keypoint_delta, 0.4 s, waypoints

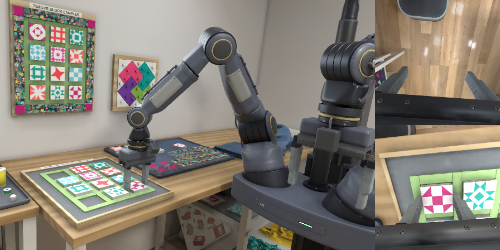R -130 387 891, 0 100 0, -70 0 -72, 56. L 267 192 499, 0 100 0, 70 0 -71, 110. Base. Camera 421, 2 19 98, 100 -9 0

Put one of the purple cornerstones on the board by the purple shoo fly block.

R501493499510499511488499491 L500500501499500499499500499 B500500501
